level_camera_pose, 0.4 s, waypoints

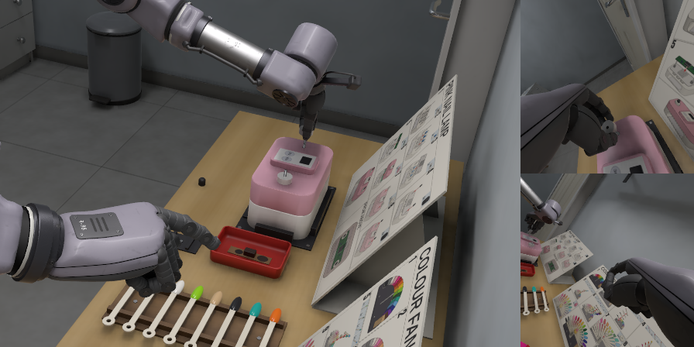R -52 467 526, 44 88 20, 79 -48 37, 0, tips 32 78 95, 26 110 122, 5 41 64, -11 37 59, -27 36 54. L 150 618 1159, 0 100 0, -13 0 -99, 18, tips 15 -30 124, 22 -63 125, 5 -64 125, -12 -42 56, -28 -39 51. Base. Camera 759, 5 53 85, 100 -10 0
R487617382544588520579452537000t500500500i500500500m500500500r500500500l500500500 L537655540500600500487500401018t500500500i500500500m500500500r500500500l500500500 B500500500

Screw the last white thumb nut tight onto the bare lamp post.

Rt500501500 L538656540500600500487500401003t504474490i499514495m500513494r500499500l500499500
